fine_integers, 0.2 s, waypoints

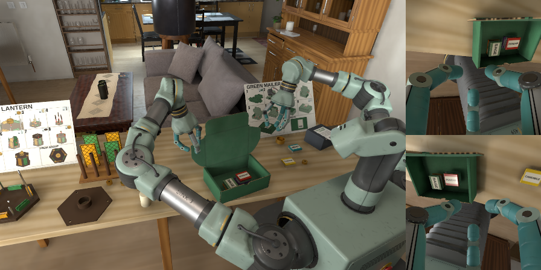R 516 -178 1048, -8 28 -96, -52 -83 -20, 39, tips 0 -28 146, 24 14 147, -24 14 147. L 515 188 1043, -9 -28 -96, 52 -83 19, 36, tips 0 27 146, 21 -12 146, -23 -13 146. Base. Camera -182 480 1605, 75 -35 -56, -42 -91 1
51556,-17774,104777,-27779,7679,2304,3934,0,-2758,14650,2360,1396,14651,-2421,1410,14704,51537,18792,104341,27788,7701,-2407,3586,0,2689,14594,2147,-1248,14596,-2256,-1304,14571,0,0,0

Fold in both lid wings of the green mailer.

57287,-17339,105088,-27391,7667,2776,3852,0,-2695,14716,2445,1380,14647,-2319,1378,14674,57254,18232,104979,27411,7613,-2862,3901,0,2814,14713,2327,-1393,14702,-2398,-1430,14680,-11,-2,1
